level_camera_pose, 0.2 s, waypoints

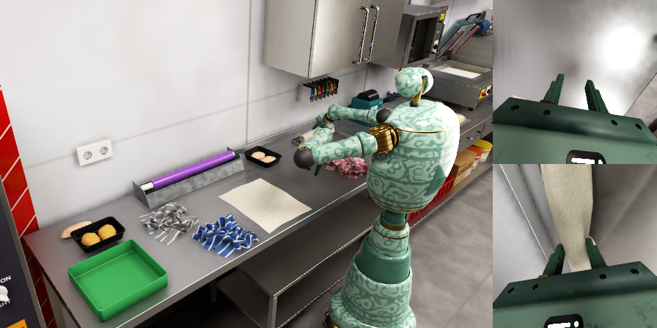R 470 1050 2361, -38 82 42, 56 57 -60, 40. L 365 1023 1809, -11 99 13, 66 17 -74, 41. Base. Camera 1105, 1 48 88, 100 -3 0
R618763840462582542556557440040 L591756702489599513566517426041 B500500500

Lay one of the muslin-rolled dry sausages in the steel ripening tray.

R619764838464585539557553438037
